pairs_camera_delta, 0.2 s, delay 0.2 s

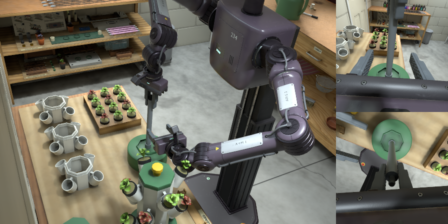R -65 -32 1376, -8 78 62, -81 -42 42, 20. L -34 68 1355, -43 -45 79, 90 -20 38, 70. Base. Camera 1138, 8 -78 -62

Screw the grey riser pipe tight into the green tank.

R: position x=-3 y=+2 z=-1 rotation rx=-4.3 ry=+39.5 rz=+31.4 grip=-20 | L: position x=-1 y=+0 z=+0 rotation rx=+0.0 ry=+0.1 rz=+0.0 | base forward=+0 left=+0 turn_left=+0.0
